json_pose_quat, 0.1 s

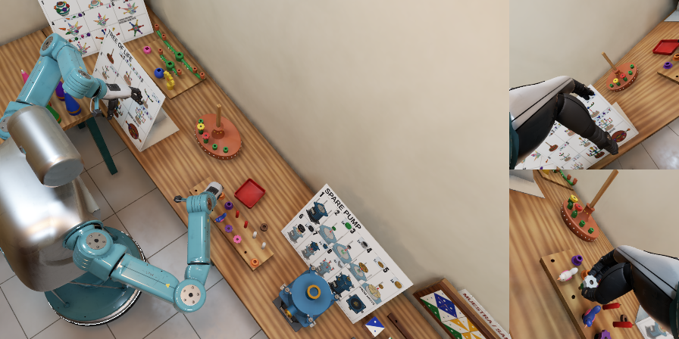R 521 -231 99, 0 0 -100, 91 41 1, 23, tips 16 28 124, 21 67 125, 4 66 125. L 420 141 321, 0 0 -100, -100 0 0, 96, tips 15 12 123, 21 -106 124, 4 -106 125. Base. Camera 172 -709 1532, 35 30 -89, 78 -61 10
{"right": {"position": [0.521, -0.231, 0.099], "rotation": [0.001, 0.545, 0.838, 0.003], "gripper": 0.023, "thumb": [0.016, 0.028, 0.124], "index": [0.021, 0.067, 0.125], "middle": [0.004, 0.066, 0.125]}, "left": {"position": [0.420, 0.141, 0.321], "rotation": [0.000, -0.708, 0.707, -0.001], "gripper": 0.096, "thumb": [0.015, 0.012, 0.123], "index": [0.021, -0.106, 0.124], "middle": [0.004, -0.106, 0.125]}, "base": [0.000, 0.000, 0.000]}

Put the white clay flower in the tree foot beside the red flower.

{"right": {"position": [0.548, -0.196, 0.120], "rotation": [0.000, 0.545, 0.838, 0.002], "gripper": 0.008, "thumb": [0.016, 0.033, 0.123], "index": [0.021, 0.065, 0.124], "middle": [0.004, 0.063, 0.125]}, "left": {"position": [0.421, 0.141, 0.321]}}
